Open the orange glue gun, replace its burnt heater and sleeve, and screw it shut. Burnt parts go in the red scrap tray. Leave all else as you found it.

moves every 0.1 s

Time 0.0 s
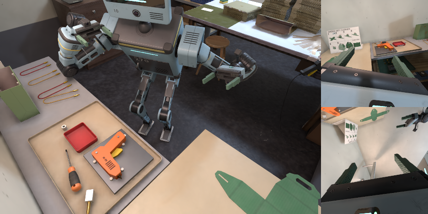C546 R436593443566507425575497566110e364658488 L559621401423506436441533574110e618671488

hold
R500498500 L500498500
R500493501e497491505 L500493500e500495500
R500487501e495484509 L501487501e500489500
R500482501e496479510 L500482501e500484500
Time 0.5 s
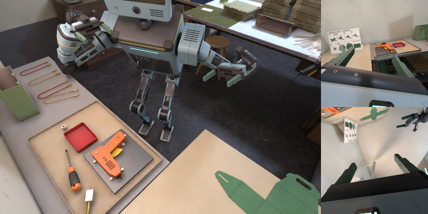C546 R436589444566507425575497566110e363654489 L559616401423506436441534574110e618669487

R500478501e497476508 L500478500500500500500e501480498
R500473500499500500500e497471505 L500473500e503476496
R500475500e498474504 L500475500e503478497
R500477500e499476504 L500477500e502480498
R500479500e499477504 L500478500499500500500e501481499
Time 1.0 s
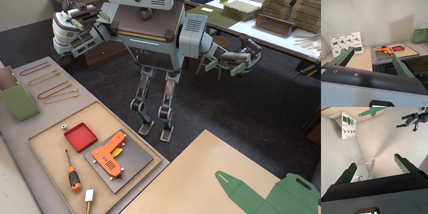C546 R436576444566507425575498566110e362640492 L559603401423506436441534574110e619657486

R500481500e499479504 L500480500e500482499
R500482500e500481504 L500482500e500483500
R500481500e500480504 L500481500e500482499
R500479500e499478504 L500479500e500481498
R500479500e499478504 L500479500e500480498
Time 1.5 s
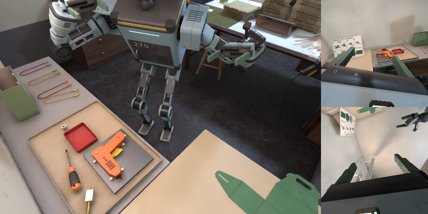C546 R436565444566507425575497566110e361628494 L559592401423506436441534573110e620647485

R500480500e500479505 L500480500e500481499
R500480500e500478505 L500480500e500481499
R500479500e500478505 L500479500e500480499
R499480500e500479506 L500480500e500481500
R499480500e500479507 L500480500e499481500
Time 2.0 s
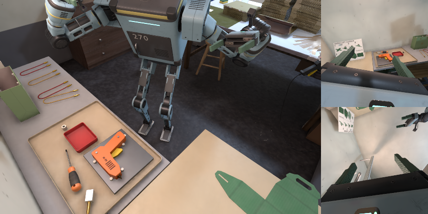C546 R436554444566507425575498566110e361616497 L559581401423506436441534573110e620636484

R500483499e500481509 L500483500e498482501
R500488498e500484512 L500488499501500500500e497485504
R499495498501500500500e500492510 Le498492503
R499500499e499498504 L500500499
hold
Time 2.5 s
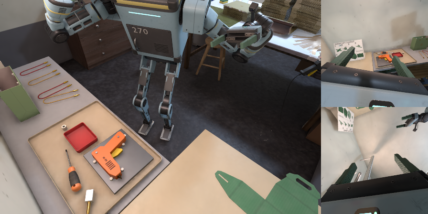C546 R436550443566508425575497566110e361610502 L559577401423507436441533574110e618630485

hold
hold
hold
B501501499
B505504495
B511510488
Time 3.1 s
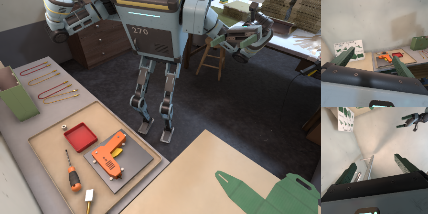C546 R436550443566507425575497566110e361610501 L558577400423506437442534574110e619630483

B517515481
B523520475
B528524470
B533528466
B537531462
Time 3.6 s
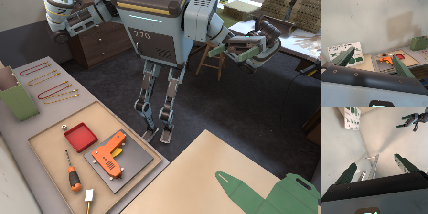C546 R433549433558507419581497558110e365610498 L551577378417506444449534579110e619630455

B539533459
B541534456
B542534456
B542535456
B541534457
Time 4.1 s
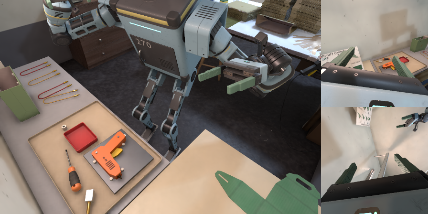C546 R427550416544507411590497544110e370610492 L534577343409506458463534587110e614630409

R500500500 B539532459
B535529463
B531526467
B527522472
B522519477
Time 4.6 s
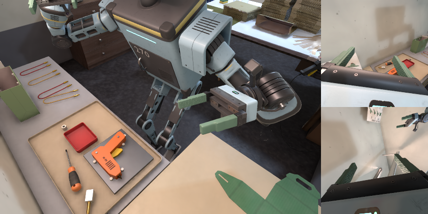C546 R419550404532508405595497532110e373610487 L515577317404506471475533591110e604630371

B516514482
B509509489
hold
hold
hold
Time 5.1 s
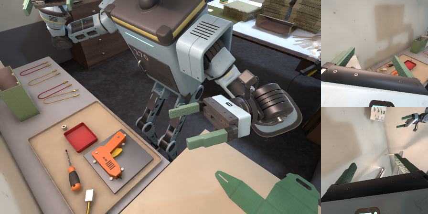C546 R417550401528507404596497528110e374610486 L510577311403506475478534592110e600630361

hold
hold
hold
hold
hold
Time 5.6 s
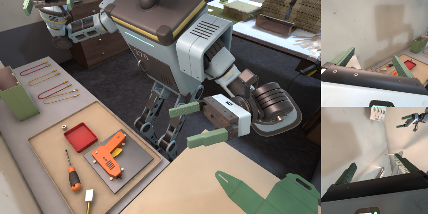C546 R417550401528507404596497528110e374610486 L510577311403506475478534592110e600630361

R499506498501499501460 L486497501499495505460
R498511497502498501460 L473495502498491511460
R496513497502497501460 L468493504497490513460
R496514497502497502469 L466493505494490513465e480516493
R497517495503496502500 L460495507488493511500e465525487
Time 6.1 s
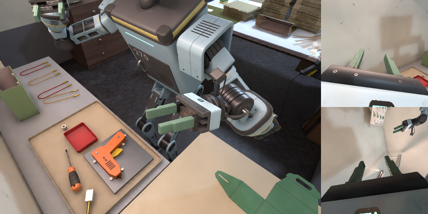C546 R416556399532512406595499532056e375613487 L495574312409486460458534584052e596633360

R496520494504496502500 L455497508482495508500e452532487
R495521494504496503500 L452501511473499506500e459525490
R495521495504495503500 L450505514466504504500e482502486
R496520496504496502500 L458510513466507503500e507475477
R497516496503496502500 L469511510470507503500
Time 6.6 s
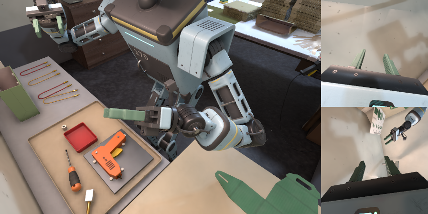C546 R414567397539520410592500540056e377618489 L470576318411460479456568559052e582639352

R497515496503497502500 L476513507473507502500
R497514496502497502500 L479513507474507502500e508443464
R497515496502497502500 L482513507475508503500e494459471
R497515497503497502500 L483514508476509503500
R497514497503497502500 L483515508475509503500
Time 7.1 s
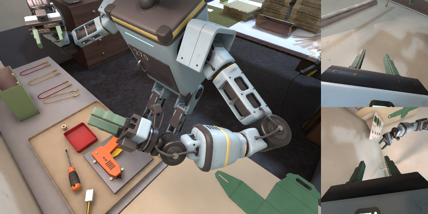C546 R412575395544526414589502546056e378621489 L459582322413452513457586527052e583615335

R496517496503496502500 L480519509470511503500
R496521495504495502500 L477524511465514504500
R495523494504495502500 L476528512462516504500
R494524494504495503500 L477531512461517504500
R495524494504495503500 L479532511460518504500
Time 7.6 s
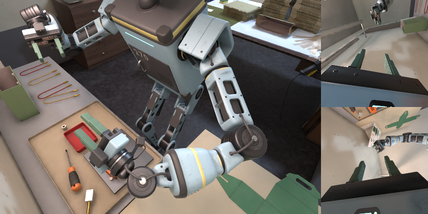C546 R410586392550534420584502554056e380623489 L447596328427472563450584480052e561614325

R495524495504495503500 L480534510459519503500
R495524495504494503500 L480536508459520502500
R495524495504494502500 L481537506460520500500
R494524494504495502500 L482537504460519499500
R494524494504495503500 L483537502460519498500
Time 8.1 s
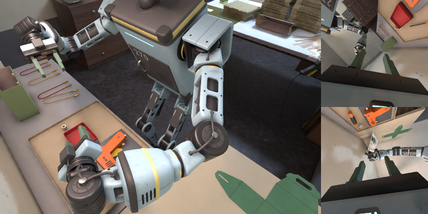C546 R407600389557542429578501563056e381626487 L436615332456530585434553447052e532606321

R495523495504494503500 L483538500460518496500
R495523495504494503500 L482538499459517495500
R495524495504494503500 L482538497458516493500
R495524495504495503500 L483537496458515491500
R496515497502497502500 L483535494459513490500
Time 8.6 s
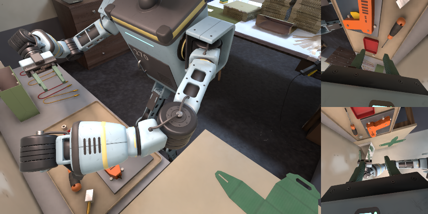C546 R404612386561550439571500571056e382627483 L427636331487587547420519443052e511593324

R498505498 L482534493459511489500
R500501500 L482532493458509487500
R500500500501500500500 L483531494459507487500
L488526496471504492500
L495522498488501497500
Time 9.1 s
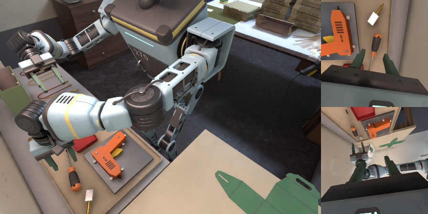C546 R404613386562550439570500571056e382627483 L419652328509599485415500448052e492587335

L500521499
L501520500
L500514501
hold
hold
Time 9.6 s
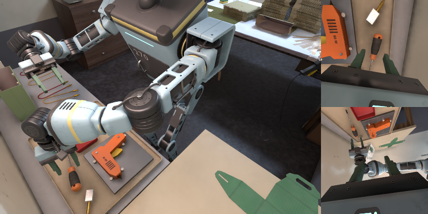C546 R404613386562550439570500571056e382627483 L419659328509598485415500448052e491592336

hold
L499513499
L497525499
L497530500
L497526499500501500500
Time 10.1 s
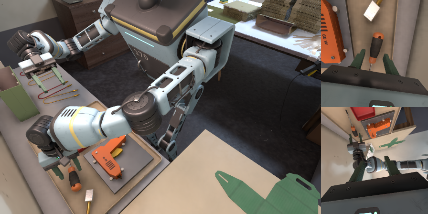C546 R404613386562550439570500571056e382627483 L418669328509598485415500448052e489596338

L498524500
L500520500
L500513500
L500508500
hold
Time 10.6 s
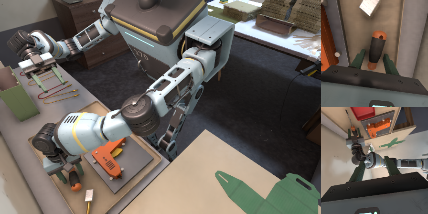C546 R404612386562550439570500571056e382627483 L418677328509598485414500448052e487601341

hold
L500500500500500500460
L500500500500500500460
L500500500500500500460
L500500500500500500468
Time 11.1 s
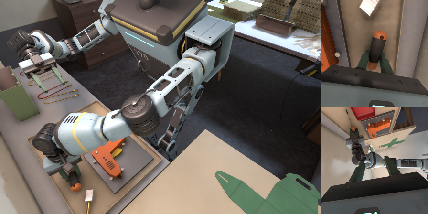C546 R404613386562550439570500571056e382627483 L418677328509598485414500448031e487602341

hold
hold
L500483501500501500500
L500467502499505500500
L499465506498516500500
L500475511496526499500
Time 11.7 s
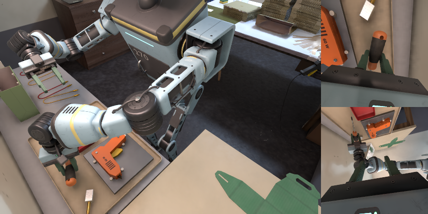C546 R404612386562550439570500571056e382627483 L418665330506598481407499463031e489595338

L499479515495533498500
L498481516494537499500e508481492
L498482517494538500500e510481491
L498482517494539501500e510483491
L498483519494539501500
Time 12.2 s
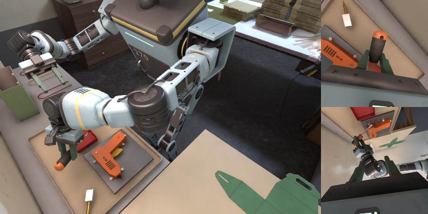C546 R404613386562550439570500571056e382627483 L417655339489595471405499532031e494586333

L497481519495538503500
L497482519495538503500
L497482520495538504500
L498482521496538505500
L498481521497538505500e520489490
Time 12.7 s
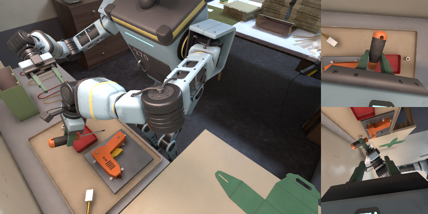C546 R404613386562550439570500571056e382627483 L416645350462590480451499587031e503580328

L498482521498538505500e519491491
L498483523499538506500e518495492
L499482524500539506500
L500481523500538506500
L501483523501538505500
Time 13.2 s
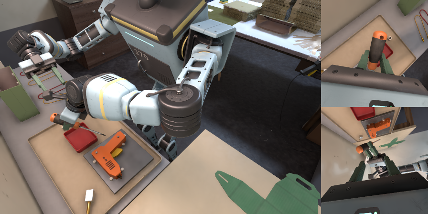C546 R404613386562550439570500571056e382627483 L415635362448585511520499598031e512577324

L501483524502539505500
L502482524503540506500
L503483522503536506500
L502489513502523504500
L501497505
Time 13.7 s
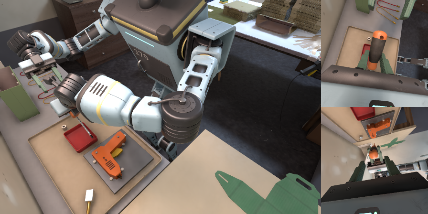C546 R404613386562550439570500571056e382627483 L416627372456579543570499572031e513583323

hold
hold
R507508493
R513516485
R517518482
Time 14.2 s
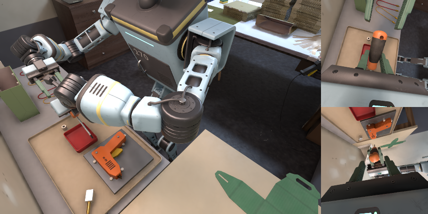C546 R408617382562550439570500571056e383628481 L416628372457579543570499572031e513583323

R516515483
R515514485
R513512487
R510509491
R506505494
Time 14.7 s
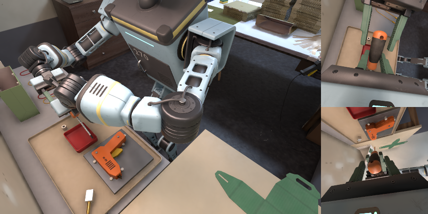C546 R415623375562550439570500571056e387632476 L416628372457579543570500572031e513583323

R503502497
hold
hold
R500500500500500501460
R500500500500500501460
R500500500500500500460
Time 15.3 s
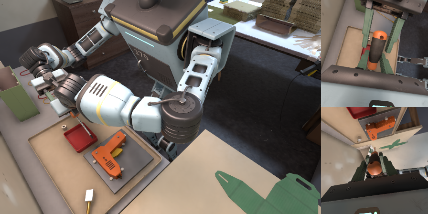C546 R415623374561551439570500571041e387632475 L416628372457579543570500572031e513583323

R500500501500500500460
hold
hold
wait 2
L500500500500500500529
hold
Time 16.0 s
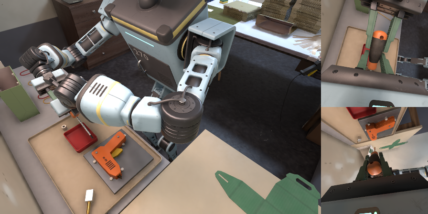C546 R415623374561551439570500571033e387632475 L416628372457579543570500572039e513583323

hold
hold
hold
hold
L504493496
L512480488500500499500
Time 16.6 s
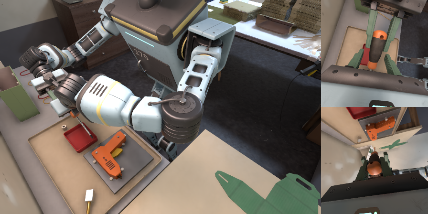C546 R415623374561551439570500571033e387632475 L416627372457579543570499572060e514583323

L521476482499498499500
L528483478499494499500
L535493475499490498500
L540502473499487497500e546494492
R502499496508506497500 L542507473499486496500e547493495
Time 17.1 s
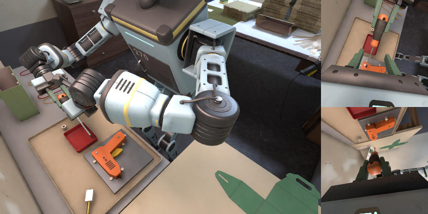C546 R415623374561551439570500571033e387632475 L433620359454581535559499581060e533578318

R507498491521515491500 L544509473499485496500
R511497488529522488500 L544509472498485496500
R512498487532525487500e498485471 L545510472498485497500
R511497487532526487500 L544508472499485497500
R511498487530527488500 L543508473499484498500
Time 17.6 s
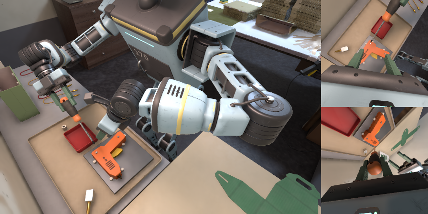C546 R420622368551569448586458528033e385625463 L457625344451585520534498594060e560579319

R511497487529530490500 L543508473499484498500
R511498488528531491500 L544509472499485498500
R511497488526532492500 L544508472498485499500
R511497488526534493500 L544508472498485499500
R511496488524535495500 L534506479499488499500
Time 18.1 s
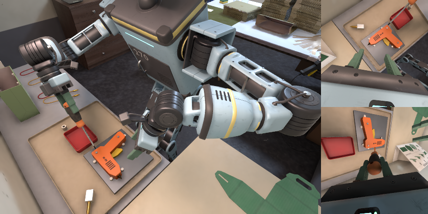C546 R426621362536585462572449454033e389614446 L481629329449586503505500600060e586583330

R511496488523536496500 L516503490
R510497487521537497500e513473472 L503501498
R509496487520537498500e509464476
R510495488519539500500e511462477
R511496489517539502500e515464477
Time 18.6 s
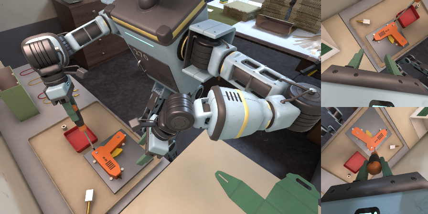C546 R432619355518596480518477404033e395598431 L485630326450587500500500600060e590583332

R511495488515540503500e518462478
R509495488514541504500e523462477
R508497489512537505500e526469479
R508501491509531505500e525480482
R505507494506521504500e517488489
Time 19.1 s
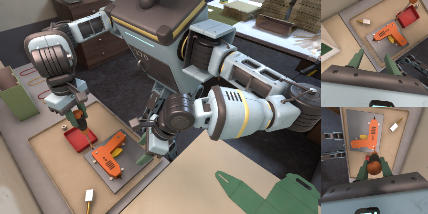C546 R437618349502600497453498412033e408581420 L485630326450587500500500600060e590583332

R502514498503510502500e507496495
R500514499e500502500
R500508500500501499500
hold
hold
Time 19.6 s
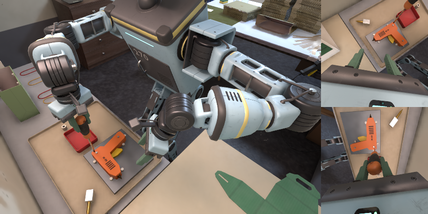C546 R438623348500600500444500417033e409581419 L485630326450587500500500600060e590583332

R502501502500507500500
R503503504500515500500
R503504503500516500500
R502505501500512500500
R501507501
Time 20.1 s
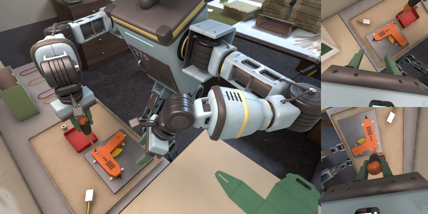C546 R439624349500600500428500430033e409582419 L485630326450587500500500600060e590583332

R501507501500497500500
R500504500500476500500
R500502500500454500500
R500502501500443500500
R500502501500440500500
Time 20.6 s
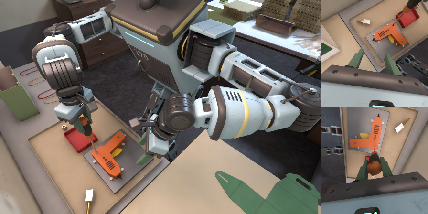C546 R439626350500600500475500403033e408582420 L485630327450587500500500600060e590583332

R500502500500440500500
R499502500500440500500
R499502500500440500500
R499502500500440500500
R500502500500440500500
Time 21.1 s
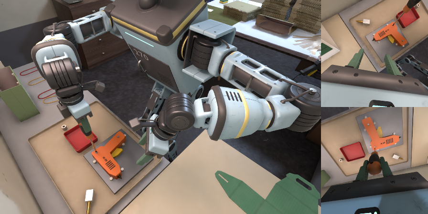C546 R438626350500600500575500434033e408581420 L485630327450587500500500600060e590583332

R500502499500440500500
R500502499500440500500
R500502499500440500500
R500502499500440500500
R500502499500440500500
